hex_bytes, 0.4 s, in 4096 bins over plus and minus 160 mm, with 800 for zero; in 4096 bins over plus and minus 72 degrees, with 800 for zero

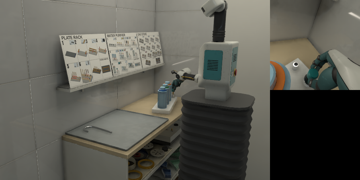R 341 540 2246, -29 95 7, -10 -10 99, 24, tips 15 26 124, 24 65 126, 6 65 125, -10 43 56, -22 42 50. Base. Camera 654, 0 24 97, 100 0 0

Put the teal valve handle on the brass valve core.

7E97F8859800800800E89800800800800800800800800800800800800800800800800800800
